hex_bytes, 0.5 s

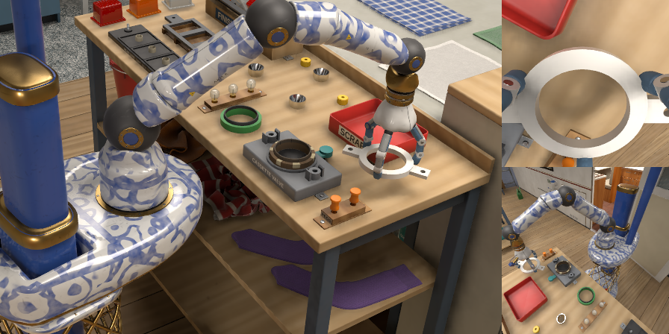R 352 1026 1517, -2 100 -1, 57 0 -82, 113, tips 0 -67 148, 55 30 147, -55 31 147. Base. Camera 1099, 3 57 82, 100 -5 0

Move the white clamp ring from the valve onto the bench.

868855AA48058097204FA800800800800800800800800800800800800
